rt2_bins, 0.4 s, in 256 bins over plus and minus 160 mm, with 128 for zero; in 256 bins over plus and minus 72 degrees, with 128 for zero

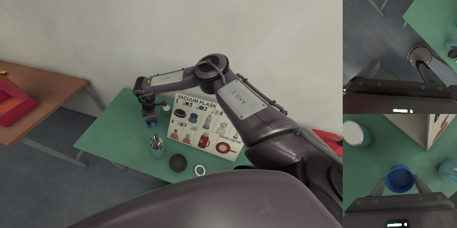R 553 -31 80, 1 1 -100, -100 1 -1, 76. L 339 475 469, 0 0 -100, 0 -100 0, 110. Base. Head -18 52. Camera 128 -20 679, 58 -19 -79, -31 -95 0

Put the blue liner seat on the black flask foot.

0 85 106 176 127 129 128 86 128 128 128 128 128 128 0 128 128 128 128 128
